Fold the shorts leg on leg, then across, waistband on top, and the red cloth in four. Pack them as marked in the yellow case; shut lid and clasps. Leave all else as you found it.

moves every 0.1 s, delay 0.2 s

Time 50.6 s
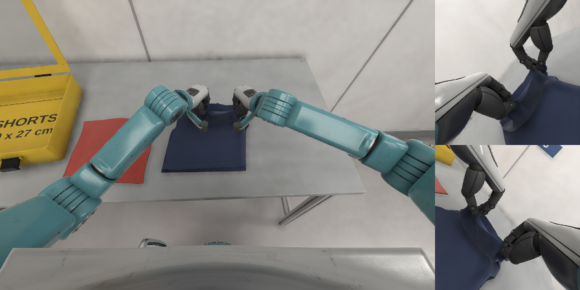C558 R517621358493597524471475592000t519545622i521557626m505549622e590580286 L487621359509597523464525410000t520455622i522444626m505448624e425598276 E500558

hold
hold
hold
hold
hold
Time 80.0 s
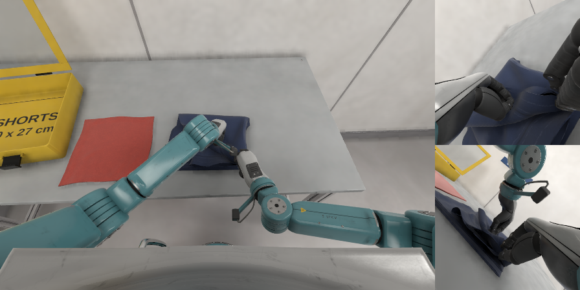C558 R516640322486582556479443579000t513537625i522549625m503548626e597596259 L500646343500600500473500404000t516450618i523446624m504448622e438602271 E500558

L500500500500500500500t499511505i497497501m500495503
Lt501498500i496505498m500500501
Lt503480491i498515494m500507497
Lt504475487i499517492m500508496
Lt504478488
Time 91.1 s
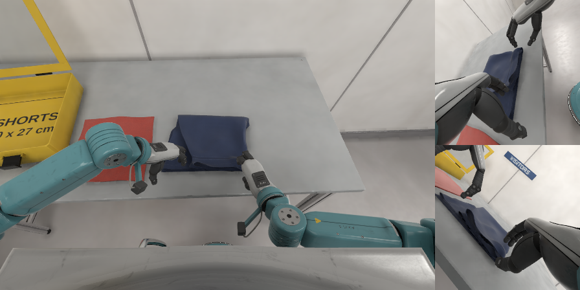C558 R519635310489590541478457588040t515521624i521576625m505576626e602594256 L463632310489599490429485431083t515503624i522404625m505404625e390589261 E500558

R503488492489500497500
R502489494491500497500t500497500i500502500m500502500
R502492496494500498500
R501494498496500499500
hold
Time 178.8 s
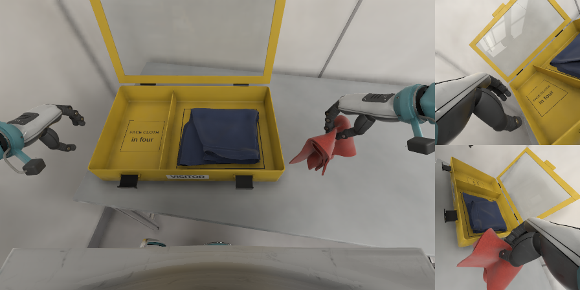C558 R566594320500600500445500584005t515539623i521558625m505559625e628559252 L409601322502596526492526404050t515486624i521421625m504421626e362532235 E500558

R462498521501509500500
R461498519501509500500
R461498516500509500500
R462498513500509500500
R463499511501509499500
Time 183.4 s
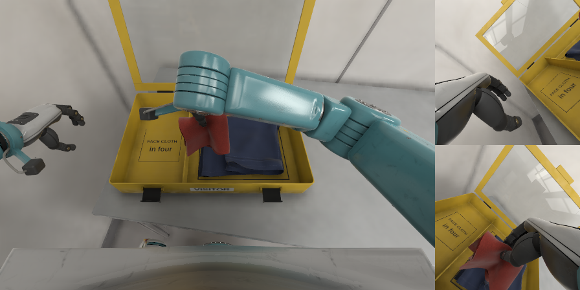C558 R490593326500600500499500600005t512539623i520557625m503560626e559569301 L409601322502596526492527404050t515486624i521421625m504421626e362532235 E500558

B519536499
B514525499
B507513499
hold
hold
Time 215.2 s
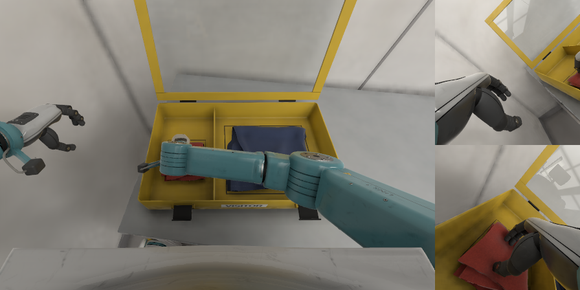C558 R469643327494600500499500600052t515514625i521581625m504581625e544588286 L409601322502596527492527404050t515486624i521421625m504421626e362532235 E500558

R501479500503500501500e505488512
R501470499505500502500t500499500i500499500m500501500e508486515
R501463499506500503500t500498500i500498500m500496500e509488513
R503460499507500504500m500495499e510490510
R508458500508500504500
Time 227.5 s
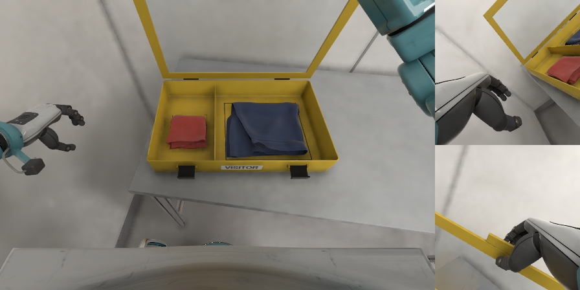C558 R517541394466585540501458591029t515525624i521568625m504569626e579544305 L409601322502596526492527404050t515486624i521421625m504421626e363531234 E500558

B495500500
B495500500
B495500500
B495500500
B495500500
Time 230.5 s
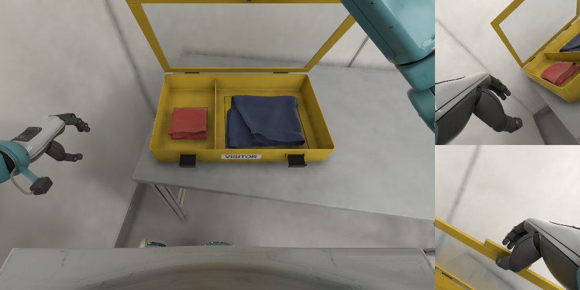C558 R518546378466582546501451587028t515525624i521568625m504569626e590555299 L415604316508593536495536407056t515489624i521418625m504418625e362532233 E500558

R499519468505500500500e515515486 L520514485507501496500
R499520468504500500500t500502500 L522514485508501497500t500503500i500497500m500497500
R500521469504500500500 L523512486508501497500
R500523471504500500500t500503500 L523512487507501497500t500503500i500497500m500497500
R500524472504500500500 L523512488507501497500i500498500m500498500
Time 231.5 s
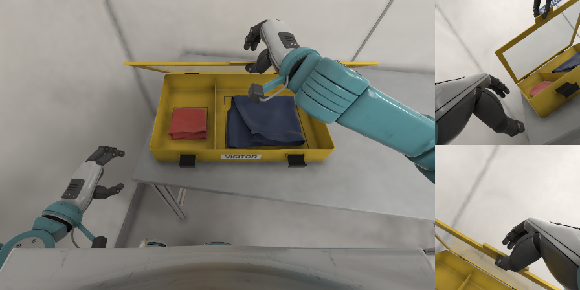C558 R518569347467573560501436577029t515525625i521568625m504568626e601576281 L438617302521577560499561421071t515496624i521410625m504410625e367560243 E500558

R500530479504500500500 L528513496507503497500t500502500m500498500
R500531480504499500500 L528512498507503497500t500504500i500497500m500497500
R500531481505500500500 L528512499507503498500t500502500e519530510
R500532483505500500500 L529511502507502498500t500503500i500497500m500497500e521529511
R499533484504500500500 L529511504507502498500
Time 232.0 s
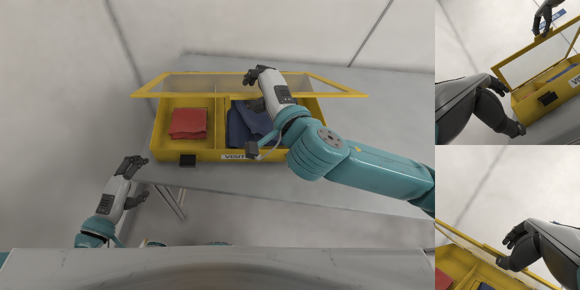C558 R517585335467567566501430572028t515525624i521568625m504568626e604586268 L453623300528568568499571430080t515501624i521406625m504406625e376577247 E500558

R500533485504500500500e501510479 L528510506506502498500t500503500i500497500m500497500
R500534486505500500500e500509481 L527510508506502498500
R500534488505500500500t501503500e499509483 L523509510506502498500i500498500m500498500
R500534490504500500500 L519508510505502499500
R500531492504500500500t502503499 L515506510503501500500
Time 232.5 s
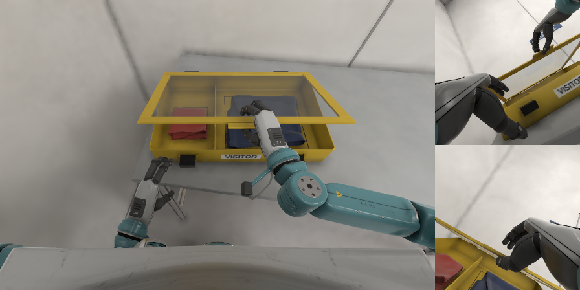C558 R517603328467561572501424565028t514525624i521568625m504568626e604592257 L468628304533558575500579439087t515504624i521402625m504402626e388590252 E500558

R500527494503500500500 L512505510502501500500
R499521496502500500500 L508504508502501499500
R499515497502500500500 L505503506
R500507498t501502500
L501500501
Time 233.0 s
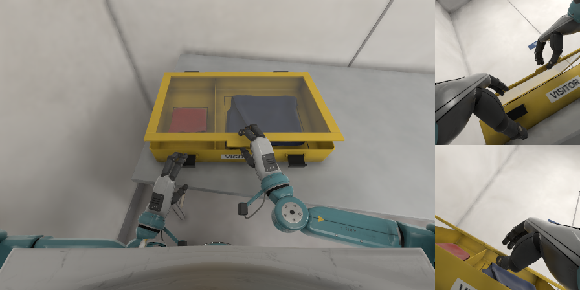C558 R517617324467556576501420560028t515526624i521568625m504568626e601596252 L475631309535553577500583444088t515505624i521401625m504402626e393594254 E500558

Rt501501500
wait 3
R500500500
L499500499
hold
hold
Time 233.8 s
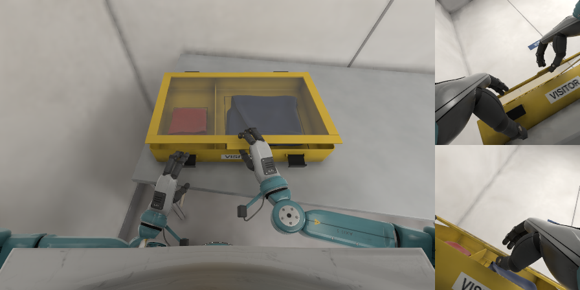C558 R517618324467556576501420560029t515525624i521568625m504568626e601596252 L475631309535553577500583444088t515505624i521401625m504402626e393594254 E500558

Rt501503500
hold
R500500500
R500503500
R500505500
R500506500
R500505500
R500505500t501504499
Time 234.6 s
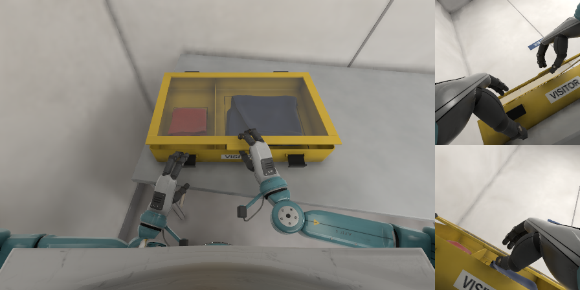C558 R517620324467556576501420560029t515525625i521568625m504568626e601596251 L475631309535553577500583444088t515505624i521401625m504402626e393594254 E500558

R500506500
R500506500
R500506500t501503499
R500506500
R500505500
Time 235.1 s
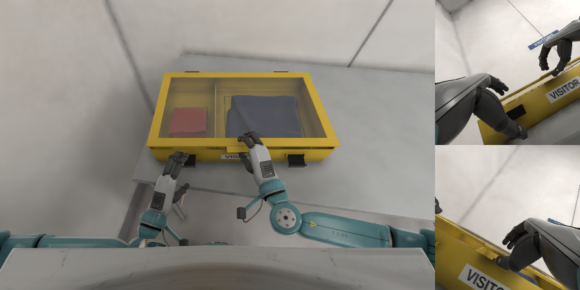C558 R517623324467556576501420560028t515526624i521568625m504568626e600597251 L475631309535553577500583444088t515505624i521401625m504402626e393594254 E500558

R500505500
R500506500e499500503
R500506500
R500505501
R500505500
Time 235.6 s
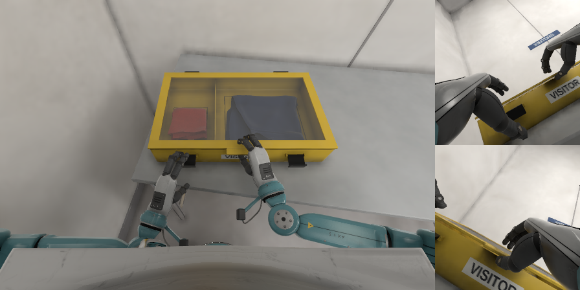C558 R517626324467556576501420560028t516525624i521568625m504568626e599597252 L475631309535553577500583444088t515505624i521401625m504402626e393594254 E500558

R500506500t500502500
R500507500t499500501
R500506500t499498501
R500504500
R500502500
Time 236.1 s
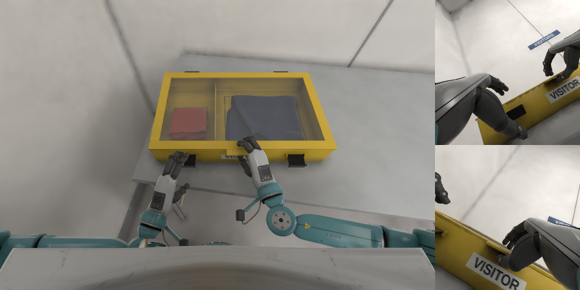C558 R517629324467556576501420560027t515527624i521568625m504569626e598598251 L475631309535553577500583444088t515505624i521401625m504402626e393594254 E500558

Rt500499500
hold
R500501500
R500502500m500498499
R500503500
R500504500
R500504500m500497499
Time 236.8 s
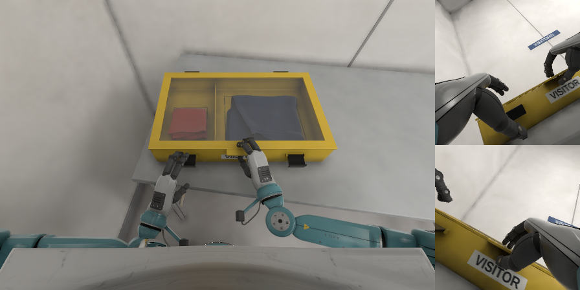C558 R517630324467556576501420560029t515526625i521568625m504570625e598598251 L475631309535553577500583444088t515505624i521401625m504402626e393594254 E500558

Rm500496499
R500504501m500495499
Rm500494499
Rm500493499
R500504501
Rm500492499
Rm500492499
R500505501m500491499 L500501502
L500502505
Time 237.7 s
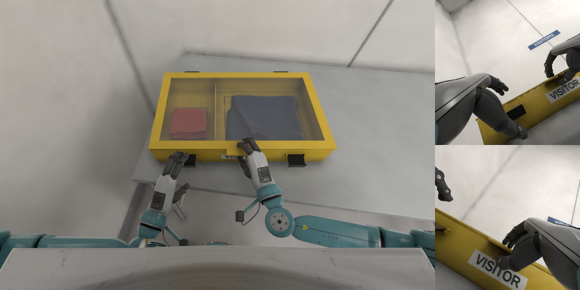C558 R517630324467555577501419559029t515526625i521568625m504571626e598598251 L475631309535553577500583444088t515505624i521401625m504402626e393594254 E500558

Rm500491498 L500503508
L500504511
Rm500490498 L501505513
L501505515501500501500
L501503517
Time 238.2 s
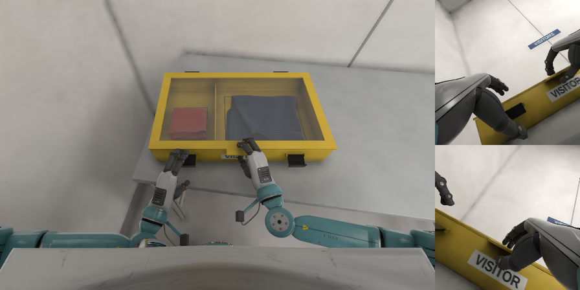C558 R517630324467555577501419559029t515526625i521568625m504570626e598599251 L476633313535553577500583444088t515505624i521401625m504402626e395594256 E500558

Rm500489497 L500500519500500500500
R500505501 L500499518e502497511
L500498516
Rm500489497 L500495512
Rm500489497 L500490507
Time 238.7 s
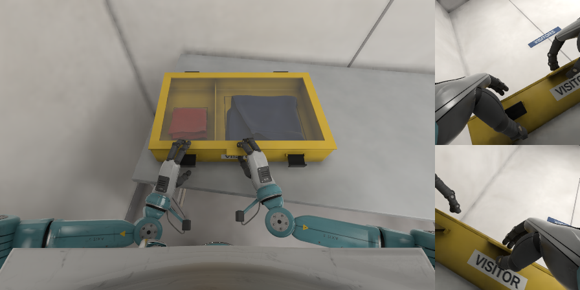C558 R517630324467555577501419559029t515526625i521568625m504570626e598598251 L476633322535552578499583444088t515505624i521401625m504402626e396594261 E500558

Rm500488497 L500486503
Rm500488496 L500483501
L500482502
L500484503t500498501
L500489503
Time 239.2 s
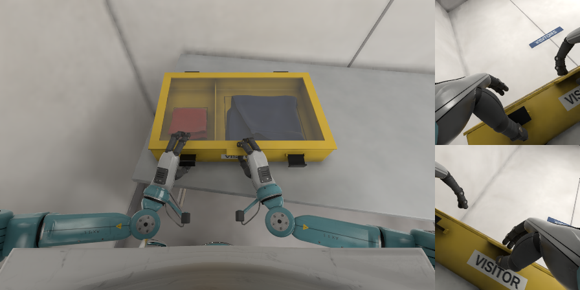C558 R517630325467555577501419559028t515526625i521568625m504569626e598598251 L476626324535553578499583444090t515506624i521401625m504402626e394591261 E500558

Rm500488496 L500492502t500498501
hold
L500498501
R500505499
hold
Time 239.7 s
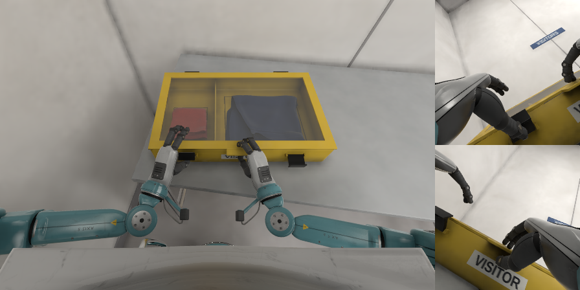C558 R517630325467555577501419559028t515526625i521568625m504569625e598598251 L476622325535552578499583444088t515504625i521401625m504402626e392590262 E500558

hold
Rm500487496 L501500501
L501498502
L501497504t500500499
L500498505
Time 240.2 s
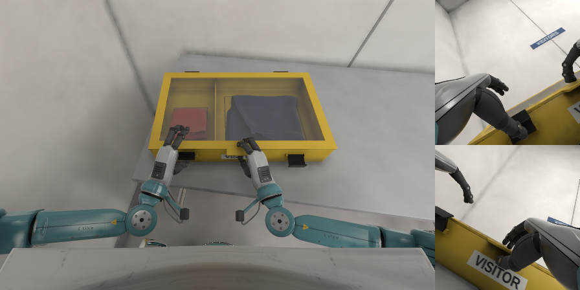C558 R517630325467555577501419559028t515526625i521568625m504569626e598598251 L476621325535552578499583444088t515504625i521401625m504402626e392590262 E500558

L500498505
L500498504
L500499504
Rm500487495 L500499505
L500500505
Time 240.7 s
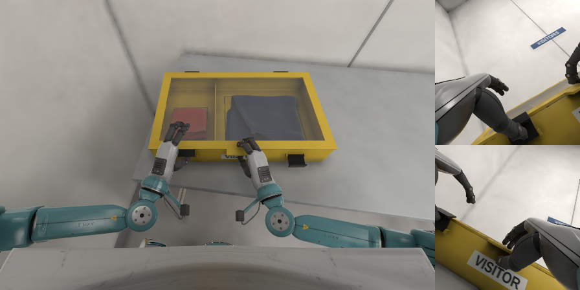C558 R517629325467555577501419559028t515526625i521568625m504569626e598598251 L476620327535552578499583444088t515505624i521401625m504402626e392589263 E500558

L500500505
L500500505
L501500505
L500500504t500500501
Lt500499501
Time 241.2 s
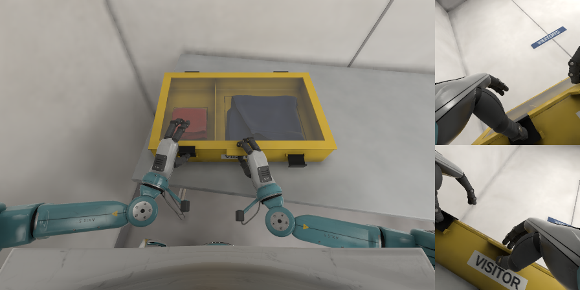C558 R517629325467555577501419559028t515526625i521568625m504569625e598598252 L476620330535553577499583444090t515506624i521401625m504402626e393589264 E500558

Rm500486495 L500501503t500498501
hold
Rt500499500m500487495
R501505497t500498500i500502500m501488495 L500501499t500495501i500502500m500501500e501499503
R501504493499500500500t500499500i500501500 L501502495t500491502i500505501m500502500
R501502488500500500500t500495500i500505500m501493496 L502504490
R503501484501499500500t500499500i500501500m500491496 L503505484m500502500
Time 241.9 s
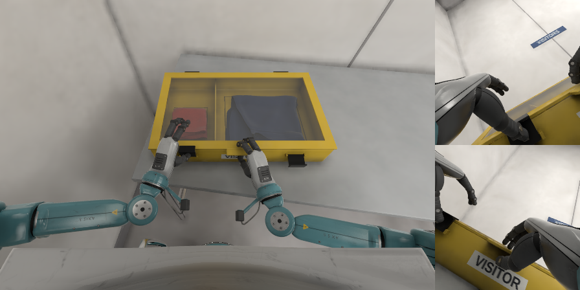C558 R517629324467555577501419559030t515524625i521569625m504569625e598598251 L476620329535553577499583444088t516505624i521403626m504402625e393589264 E500558

R507501483t500495500i500505500m500498498 L506505485t500496500i500502500
R513501485500500500500t500498500i500503500m500500499 L510505489t500497500
R519503486t500495500i500505500m500505500 L512505493t499502499i500501499m500505500
R524503487500500500500t500496500i500504500m500507501 L514504495t499502499i500502499
R527504489t500496500m500508501 L514504495t500496499i500507500m500510500
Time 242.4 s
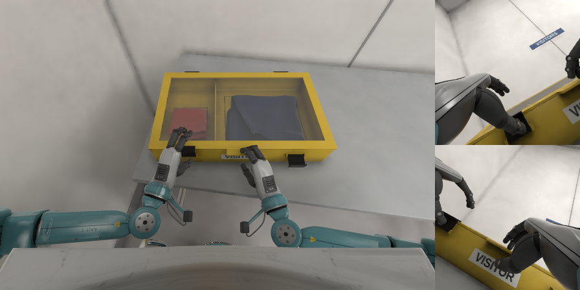C558 R522630316467554577501418558037t515520625i521575625m504568623e603596246 L480623322535552578499583444075t516497626i521407626m504405625e395592261 E500558

R528504491i500503500m500509502 L513504496t500493499i500504500m500505500
R528503493t500496500i500503500m500508502 L512504497t500492500i500504500m500505500
R528503495i500503500m500506501 L511504499t500497500i500504500m500505500
R527504497t500495500i500504500m500504500 L511504501t500497500i500504500m500505500
R527504498m500504500e513485500 L511504502t500497500i500505500m500505500
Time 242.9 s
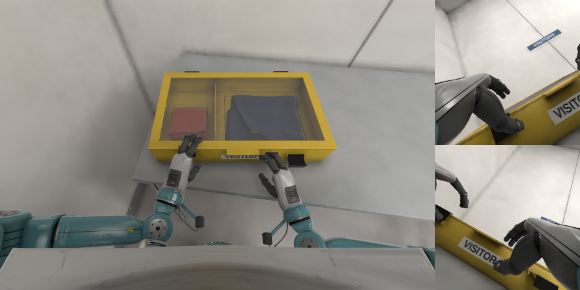C558 R535631311466554577500418557050t515515625i521580625m504580625e612589242 L486625320535552578499583444062t515491625i521413626m504414626e401596261 E500558

R528504499t500495500i500504500m500504500 L510504503t500492500i500504500m500505500
R528504501t500496500i500502500m500504500 L509504505t500496500i500505500m500505500
R526504502t500495500i500505500m500504500 L507504506t500493500i500505500m500505500
R525503504t501495500m500504500 L505504506t500496500i500505500m500506500
R523503506t501495500i500506500m500505500 L503505506i500506500m500505500
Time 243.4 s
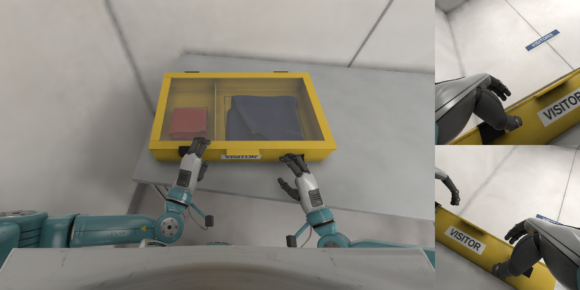C558 R550633310466554577500418557062t515508625i521585625m504586625e619581241 L491627322535552578499583444048t515485625i521421626m504422626e406599263 E500558

R520503509t500494500i500505500 L502505506t500496500i500506500m500505500e504499506
R515502510i500505500m500505500 L501504506t500495500i500505500
R511501509t500492500i500508500m500508500 L501503505t500498499
R506501505 Lt500491498i500507499m500504499
R502500502 L500501501t500498500i500501500m500501500
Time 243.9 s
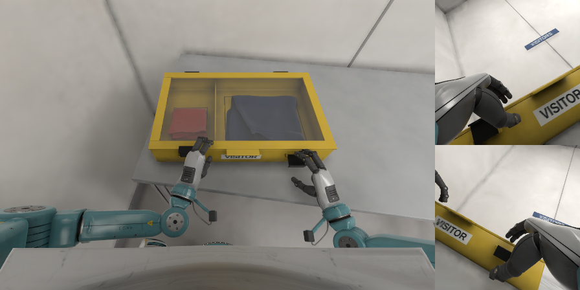C558 R560635314466554577501418557077t515500625i521593625m504593625e621578242 L493629325535552578499583444034t515478625i521429626m504429626e408599265 E500558

hold
R500500500
Lt500501500m500499500
L500501499
L500503499
L500505500
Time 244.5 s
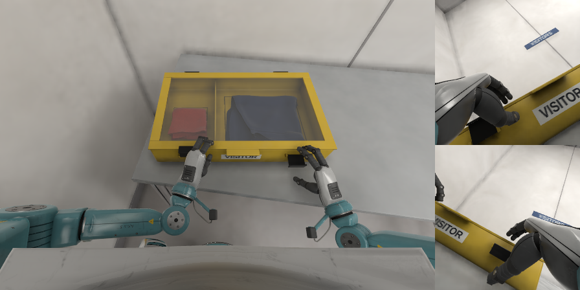C558 R562635315467554577501418557089t515495625i521599625m504598625e621577242 L493630326535552578499583444030t515476624i521430626m504430625e409599265 E500558

L500506500
L500506500
hold
L500504501m500504499
Lm500505499
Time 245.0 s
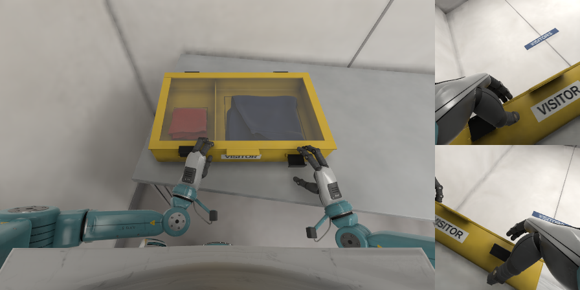C558 R562635315467554577501418557089t515495625i521599625m504598625e621578242 L493631326535552578499584445033t515476624i521430626m504426626e409599265 E500558

Lm500506499
hold
Li500500499m500507499
R500500503 L500504501m500508499
R500500506 L500505501
R499499510501500500500 Lm500509498
R499498513
R499496514501500500500 Li500500501m500510498
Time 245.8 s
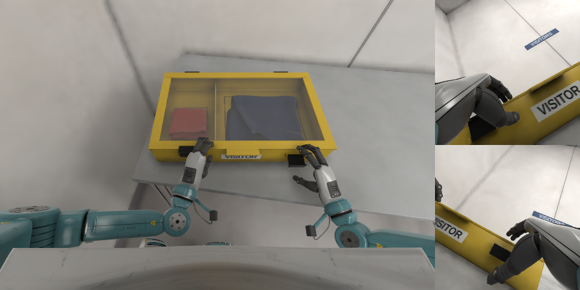C558 R561634318466553578500418557089t515495625i521599625m504598625e621578243 L493631326535551579499584446032t515476624i521430625m504427626e410600265 E500558

R499494512501501500500
R500491508 Lm500511498
R500486504
R501482503 Lm500512498
R500481503 Lm500512497
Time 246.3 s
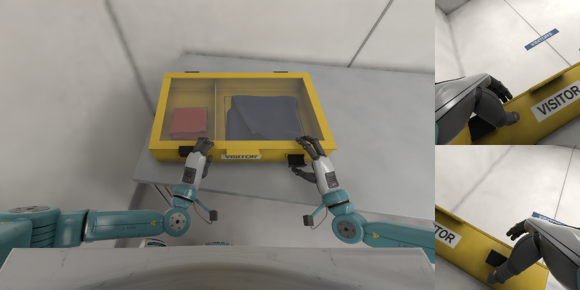C558 R561630322467553578501417556089t515495625i521599625m504598625e621577244 L493631326535551579499584446032t515476624i521430626m504427626e410599265 E500558

R500482504t500502500 Lm500513497
R500485504t500503500
R500490505 Lm500513496
R500494505
R500496504t499501500 Lm500513496
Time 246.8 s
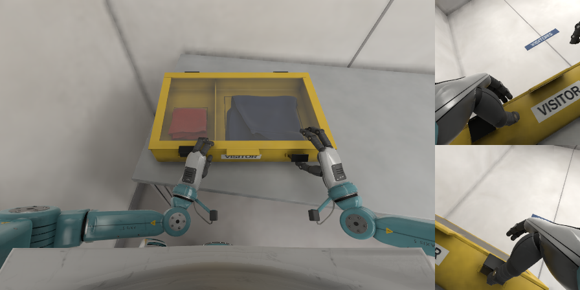C558 R561622324467553578501417556088t515495624i521599625m504598625e624572244 L493631326535551579499584446032t515476624i521430626m504428626e410599265 E500558

L500505500m500514496
R500500501
hold
hold
Rt500501501
Rt500500501 Lm500514495
